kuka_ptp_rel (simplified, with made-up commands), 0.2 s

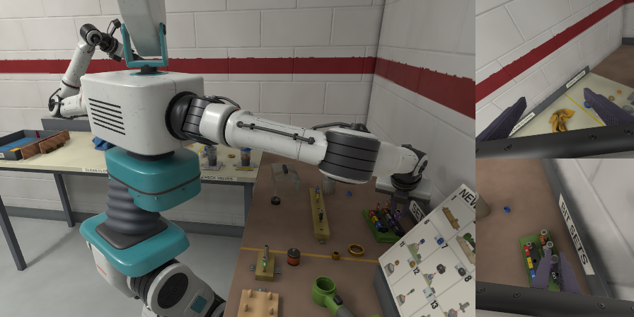R joints 60 88 -78 84 -78 40 -19, 503 -570 72, 54 8 -84, 14 -99 0, 16. L joints -27 72 93 131 -96 96 11, 358 483 466, 88 15 -45, 4 -97 -24, 128. Torso joints 327. Base. Camera -379 -713 564, 69 62 -38, 66 -75 -2

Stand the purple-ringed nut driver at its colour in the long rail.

R: PTP_REL {A1 0.34, A2 0.35, A3 0.48, A4 0.41, A5 -0.21, A6 0.57, A7 0.44}
R: GRIP(30.7)
L: PTP_REL {A1 0.07, A2 -0.23, A3 0.10, A4 -0.04, A5 0.08, A6 0.05, A7 -0.23}
